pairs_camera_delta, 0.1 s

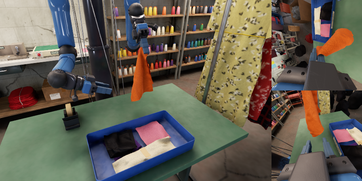R -140 -8 740, 83 18 52, 41 44 -80, 40. L 49 -186 721, 22 96 -16, -15 20 97, 6. Base. Camera 548, -1 -87 -49

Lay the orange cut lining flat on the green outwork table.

R: position x=+6 y=+2 z=+3 rotation rx=+0.2 ry=+0.2 rz=-0.4 | L: position x=+0 y=-2 z=+1 rotation rx=+0.0 ry=+5.6 rz=+1.3 grip=-1 | base forward=+0 left=+0 turn_left=+0.0
